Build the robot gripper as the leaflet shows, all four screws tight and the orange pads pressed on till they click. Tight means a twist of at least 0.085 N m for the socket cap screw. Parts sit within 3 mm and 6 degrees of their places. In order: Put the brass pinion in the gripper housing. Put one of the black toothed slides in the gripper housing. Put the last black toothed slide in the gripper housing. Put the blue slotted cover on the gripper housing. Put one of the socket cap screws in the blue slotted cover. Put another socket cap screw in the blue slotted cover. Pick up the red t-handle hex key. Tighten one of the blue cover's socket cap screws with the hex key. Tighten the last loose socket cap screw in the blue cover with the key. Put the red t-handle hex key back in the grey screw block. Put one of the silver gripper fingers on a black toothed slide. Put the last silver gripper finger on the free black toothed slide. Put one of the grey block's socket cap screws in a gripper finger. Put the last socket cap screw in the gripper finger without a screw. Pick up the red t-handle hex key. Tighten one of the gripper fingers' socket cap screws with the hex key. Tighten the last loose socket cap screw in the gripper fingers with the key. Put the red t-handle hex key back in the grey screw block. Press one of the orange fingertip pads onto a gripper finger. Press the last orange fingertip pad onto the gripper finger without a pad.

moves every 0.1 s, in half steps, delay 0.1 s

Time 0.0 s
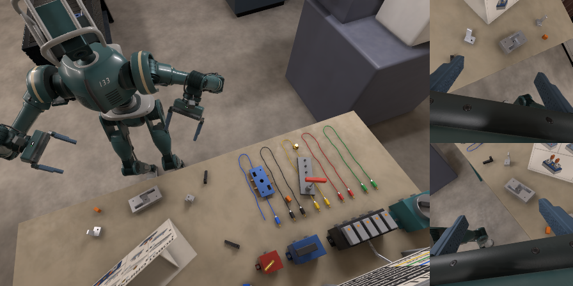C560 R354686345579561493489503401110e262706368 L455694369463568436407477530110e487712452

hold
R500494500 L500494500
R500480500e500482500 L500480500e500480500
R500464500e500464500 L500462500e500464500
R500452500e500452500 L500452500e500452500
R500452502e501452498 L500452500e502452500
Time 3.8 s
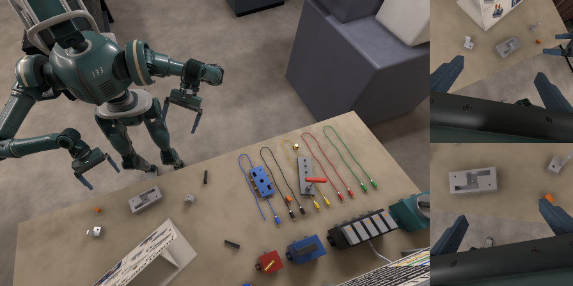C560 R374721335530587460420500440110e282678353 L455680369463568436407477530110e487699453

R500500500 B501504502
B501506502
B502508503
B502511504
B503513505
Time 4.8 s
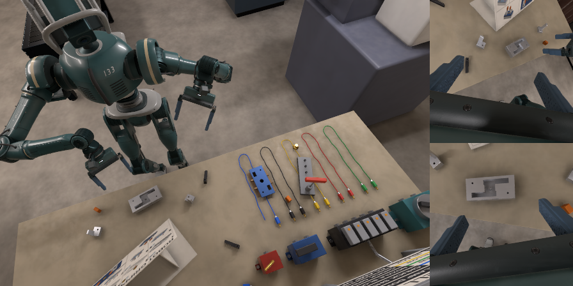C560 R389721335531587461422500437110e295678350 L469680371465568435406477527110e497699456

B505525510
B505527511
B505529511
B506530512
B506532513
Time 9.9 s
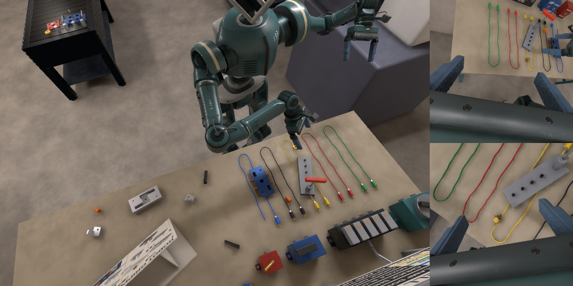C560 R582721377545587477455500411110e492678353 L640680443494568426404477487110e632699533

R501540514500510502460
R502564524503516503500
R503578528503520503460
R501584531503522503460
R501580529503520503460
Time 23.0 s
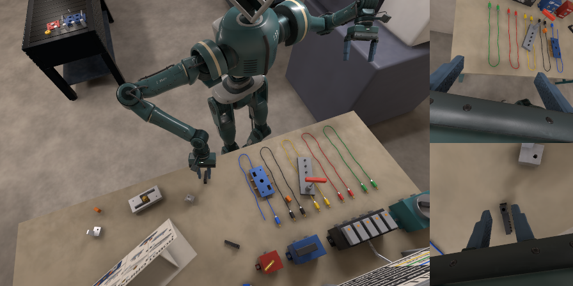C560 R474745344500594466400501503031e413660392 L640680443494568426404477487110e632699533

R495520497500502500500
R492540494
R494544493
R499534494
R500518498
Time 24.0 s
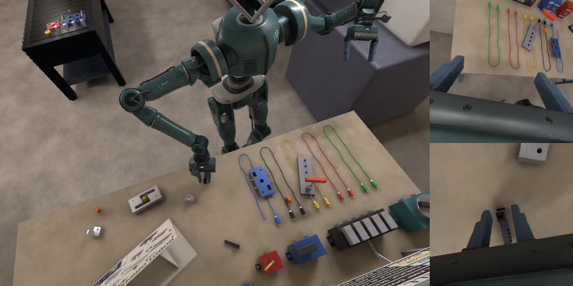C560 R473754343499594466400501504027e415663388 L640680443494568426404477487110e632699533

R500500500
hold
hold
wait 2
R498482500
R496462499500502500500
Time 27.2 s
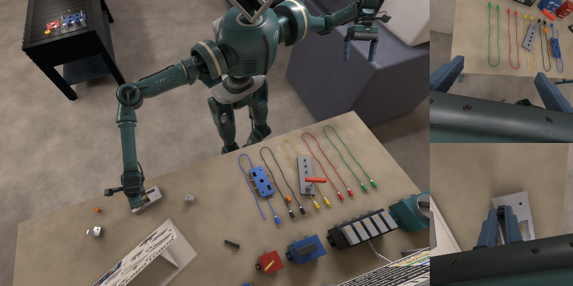C560 R399744314471594483450500587012e413661392 L640680443494568426404477487110e632699533

R502510501
R502510500
R502510500
R502510500
R500510500
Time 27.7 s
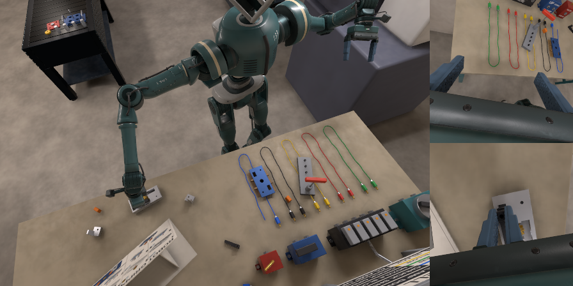C560 R399747314472594483450501587012e413661391 L640680443494568426404477487110e632699533

R500510500
R500510500
R502510500
R502510500
R502510500
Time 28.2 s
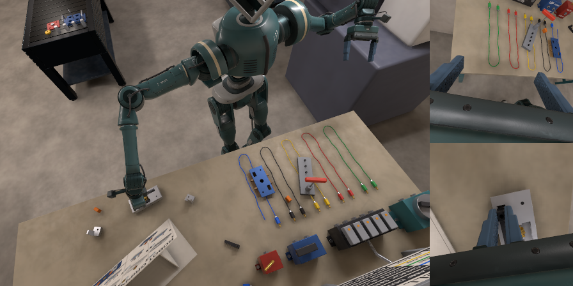C560 R399750314472594483450501587012e414662390 L640680443494568426404477487110e632699533

R500510500
R500510500
hold
R500500500
hold
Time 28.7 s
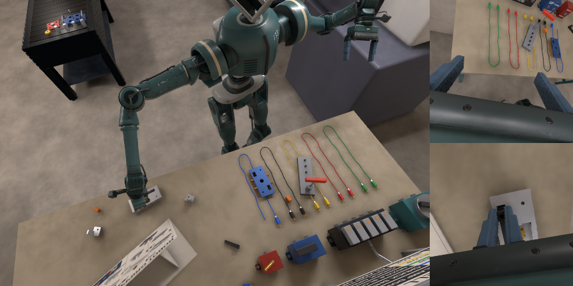C560 R399751314471594483450501587012e414662389 L640680443494567426404477487110e632699533

hold
hold
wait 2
R500502498500500500514
R500502498500500500508
hold
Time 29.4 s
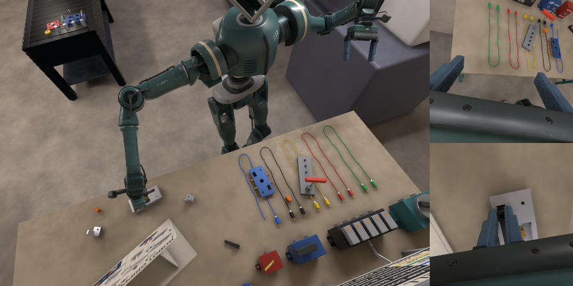C560 R399751314472594483450501587012e414662389 L640680443494568426404477487110e632699533

hold
hold
hold
R500480500
R500460502
R504448501
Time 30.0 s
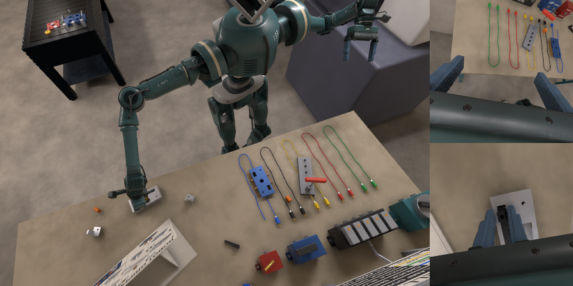C560 R399750314472594483450501587020e414662389 L640680443494568427404477487110e632699533

R514446497498498500500
R534440486498494500500
R554436478498490500500
R570430475499486502500
R577428471497486503504
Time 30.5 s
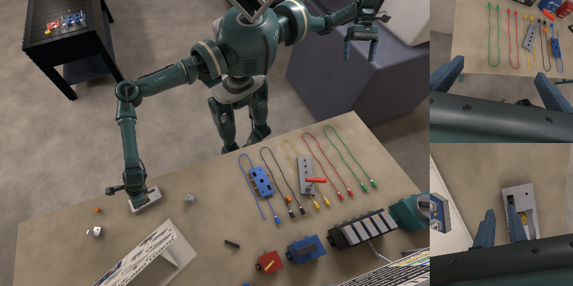C560 R406735312472594481447502585020e412659393 L640680443494568426404477487110e632699533

R585430467497484503500
R590438465497484503503
R598448463497482503500
R600460463497482503505
R604472462497480503500
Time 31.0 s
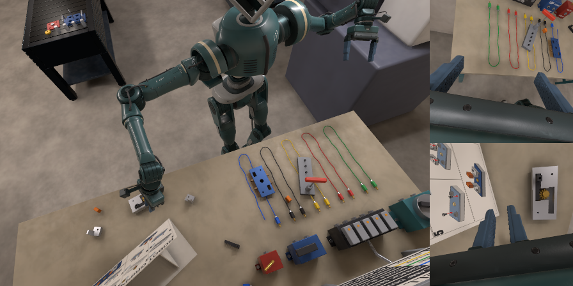C560 R428718303473593474435503576020e415661388 L640680443494568426404477487110e632699533

R607482459497480503505
R609492459495480503500
R609500459495480503503
R607508459495480505500e556516445
R607516459497480505500
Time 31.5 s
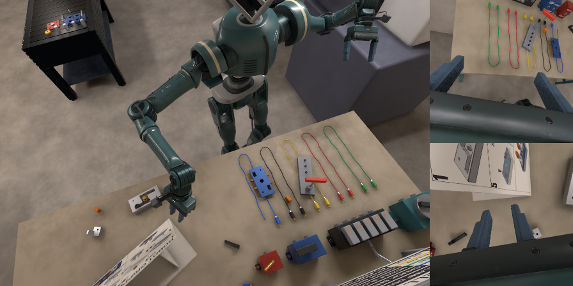C560 R456713293476591465422503563031e426667374 L640680443494568427404477487110e632699533

R605526460495480503500
R602540462495482503500
R596550464497482503500
R593558467497482503505
R587568468497484503500
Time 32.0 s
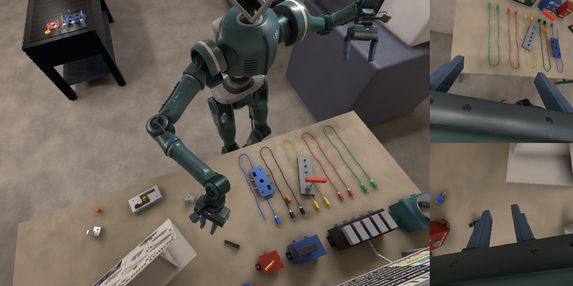C560 R483721283479589459413502549031e443673361 L640680443494568426404477487110e632699533

R581574470494486501500
R573576472496486501500
R566572475497486503500
R549556482497490503500
R534540487498494500500
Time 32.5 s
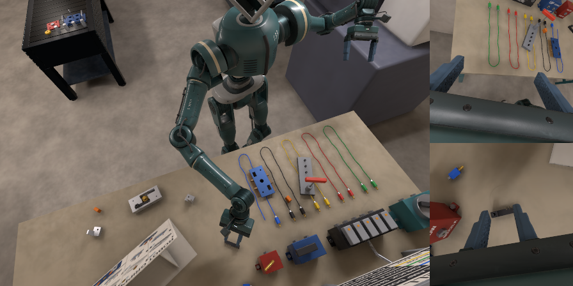C560 R504740276483587454407501537036e462681356 L640680443494568427404477487110e632699533

R515520494498496500503
R506508499
R500500500500500498494
hold
R500498498500500500500
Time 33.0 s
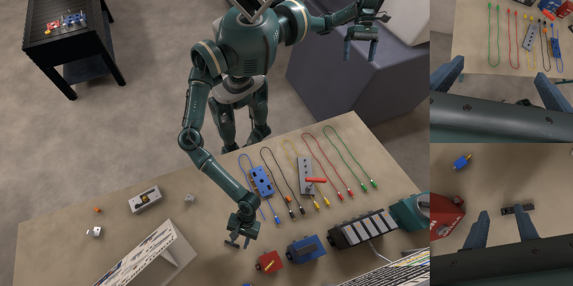C560 R509745275484586452406501534037e467684355 L640680443494568426404477487110e632699533

hold
R500500500
hold
hold
hold
R495518497
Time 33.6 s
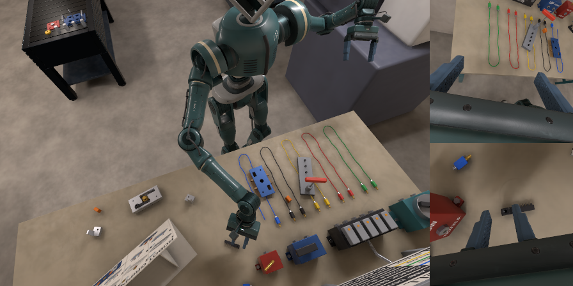C560 R509745275484586452406501534033e467684355 L640680443494568426404477487110e632699533

R491538496
R492542494
R494532493
R497518497500502500500
hold
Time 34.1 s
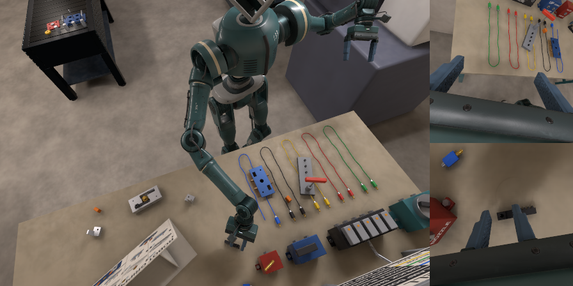C560 R507753273484586452406501534033e469687356 L640680443494568426404477487110e632699533

hold
R500500500500500500467
hold
hold
hold
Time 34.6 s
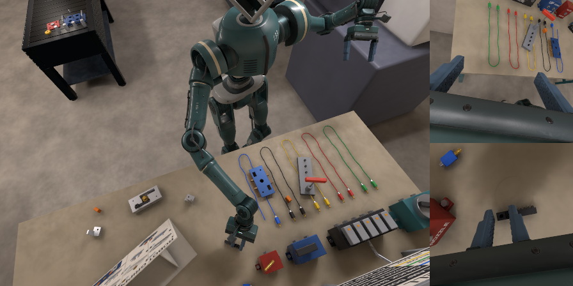C560 R507754273483586452406501535019e470687356 L640680443494568426404477487110e632699533

hold
hold
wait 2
R498480500
R495458503500498500500
R480438511500494500500
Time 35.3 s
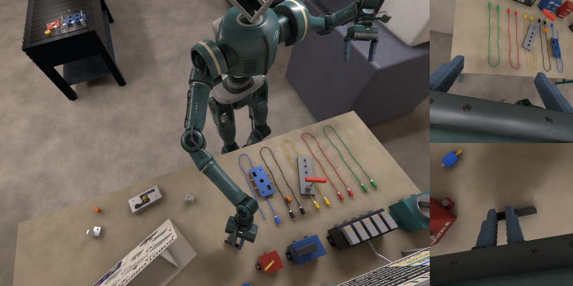C560 R507751273483586452406501535014e469687356 L640680443494568427404477487110e632699533

R463430524500490500500
R448422531500486500500
R439416538500484500500e403454526
R432416541502482500500e403450534
R429422544502482500500
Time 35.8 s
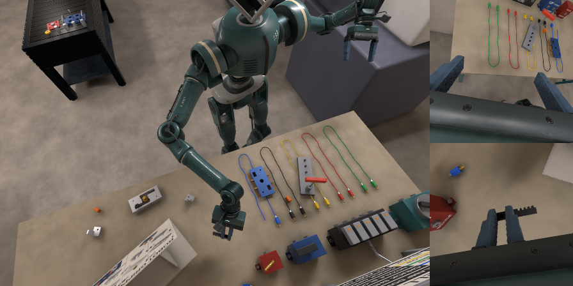C560 R495732280489586450403501524014e450678359 L640680443494568426404477487110e632699533

R423430548500480500500
R418440551500478500500
R411452555500476500500
R407464556502474500500
R403480559502474501500
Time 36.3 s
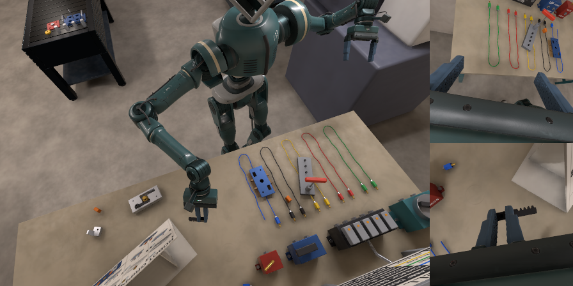C560 R477717292498586449400501507014e426667374 L640680443494568426404477487110e632699533

R404492561500474502500
R404502561500474500500
R404510561500474500500e455464600
R404520561500474500500e467472591
R407532558500476500500e475482582
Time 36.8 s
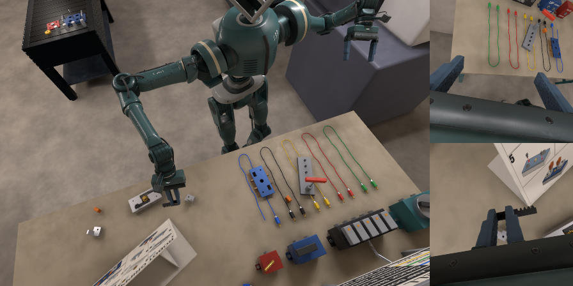C560 R451715307509586450401501483014e409656399 L640680443494568426404477487110e632699533

R411544555500476500500
R414554554500476500500
R420564553500478502500
R426572549500480502500
R430576544500480502500
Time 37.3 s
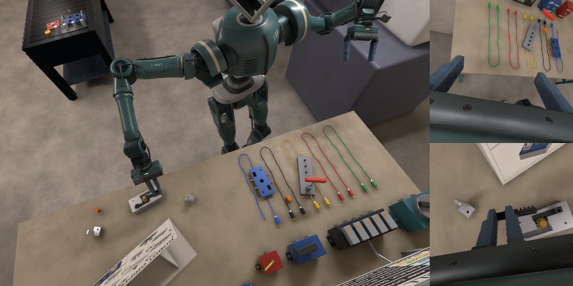C560 R427729323521586453408501462014e405654417 L640680443494568426404477487110e632699533

R438572540500482500500e494544524
R452556532500486500500
R468540522500490502500
R484520512
R495506503
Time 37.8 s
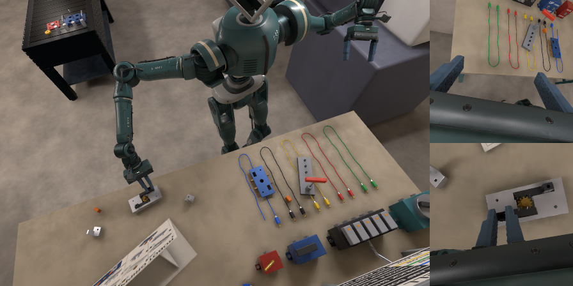C560 R414744331526586456413501450014e403662422 L640680443494568426404477487110e632699533

R498500500500500500500
hold
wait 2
R500502500
R500508500498500500500
R500512500
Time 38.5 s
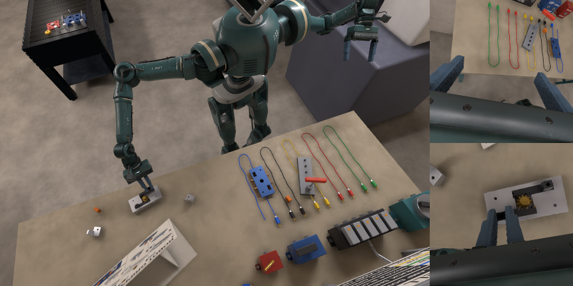C560 R414744331526586456413501450014e403663422 L640680443494568426404477487110e632699533

R498512500498500499500
R498510500
R500510500
R500512500
R500512500
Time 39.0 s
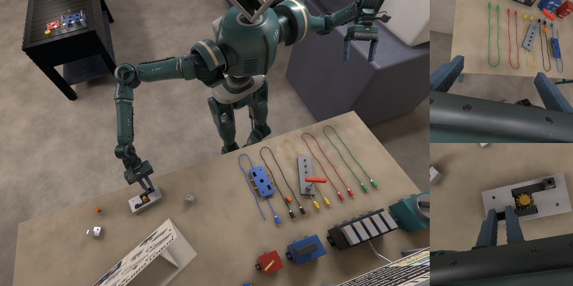C560 R413747331527585455413501450014e403664422 L640680443494568426404477487110e632699533

R500512500
R500510500
R500510500
R500500500
hold
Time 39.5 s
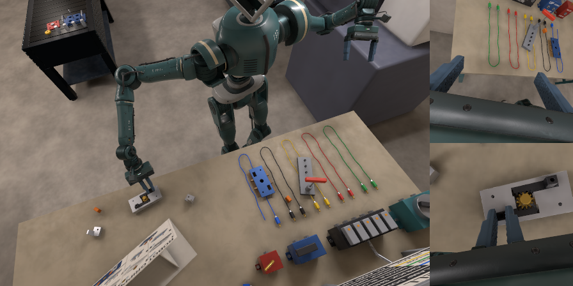C560 R413749331527585455413501450014e403665421 L640680443494567426404477487110e632699533

R500500500
hold
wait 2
R500500500500500500514
R500500500500500500508
hold
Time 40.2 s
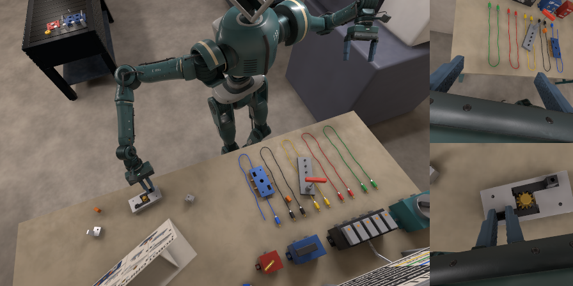C560 R413749331526585455413501450014e403665421 L640680443494568426404477487110e632699533

hold
hold
hold
R500480500
R504462501500500500505
R517456502
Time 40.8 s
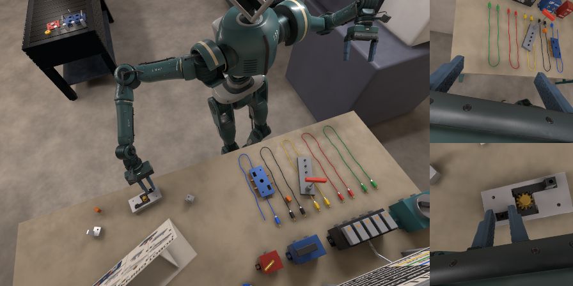C560 R413748331526585455413501450022e403664421 L640680443494568426404477487110e632699533

R538462503500502500505
R567478506
R593494508500504502506e504460484
R609502508500504502500e507462469
R613504509500504500506e509466461
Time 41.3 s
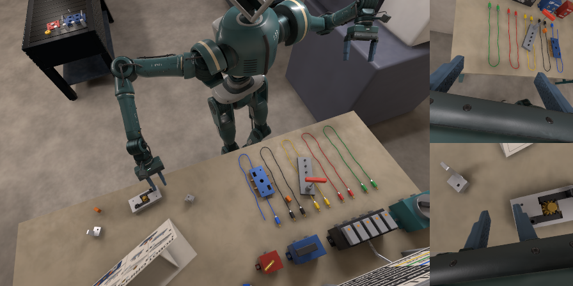C560 R426741332525586455412500452036e404656422 L640680443494568426404477487110e632699533

R613504509500504498500e508482459
R614504511500506498506e507506461
R613504509
R613504509500506500506
R613504507500506500500
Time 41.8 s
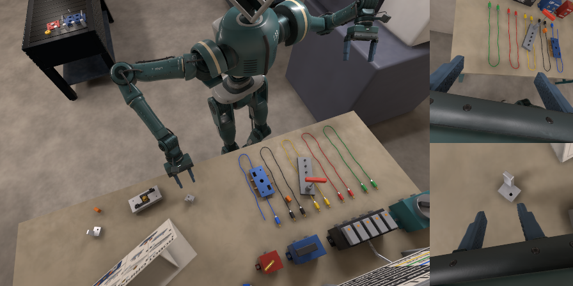C560 R459742336523586454411500455053e406654412 L640680443494568427404477487110e632699533

R612502510500506500506
R612502510
R612504510500504500506
R613504509501506498500
R613504509501506498506
